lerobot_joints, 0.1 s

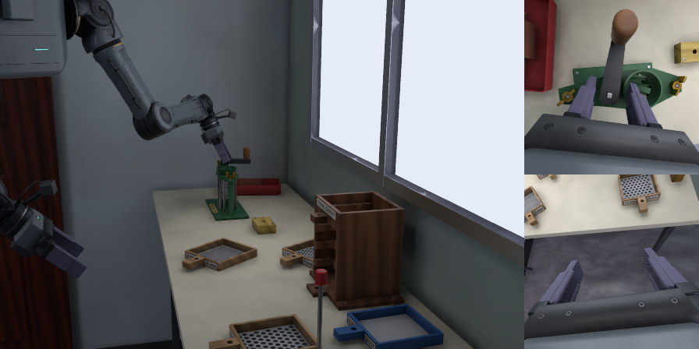R joints 22 46 -46 94 -38 -8 -141, 503 -148 991, 39 63 -67, 85 -52 0, 94. L joints 19 17 108 86 6 -90 100, 72 765 990, 34 25 -91, 61 -79 1, 46. Torso joints 630. Base. Camera 1436 -737 1408, -61 76 -23, 78 62 0
{"right_j1.pos": 22.0, "right_j2.pos": 45.5, "right_j3.pos": -46.0, "right_j4.pos": 94.1, "right_j5.pos": -38.1, "right_j6.pos": -8.4, "right_j7.pos": -141.0, "right_grip.pos": 100, "left_j1.pos": 19.2, "left_j2.pos": 17.5, "left_j3.pos": 108.5, "left_j4.pos": 86.5, "left_j5.pos": 6.4, "left_j6.pos": -89.8, "left_j7.pos": 100.3, "left_grip.pos": 49, "t1.pos": 629.6, "forward.pos": 0.0, "left.pos": 0.0, "turn_left.pos": 0.0}

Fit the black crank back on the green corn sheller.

{"right_j1.pos": 22.0, "right_j2.pos": 45.5, "right_j3.pos": -46.0, "right_j4.pos": 94.1, "right_j5.pos": -38.2, "right_j6.pos": -8.3, "right_j7.pos": -141.0, "right_grip.pos": 100, "left_j1.pos": 18.7, "left_j2.pos": 15.4, "left_j3.pos": 107.3, "left_j4.pos": 92.4, "left_j5.pos": 7.2, "left_j6.pos": -93.1, "left_j7.pos": 100.7, "left_grip.pos": 49, "t1.pos": 629.7, "forward.pos": 0.0, "left.pos": 0.0, "turn_left.pos": 0.0}
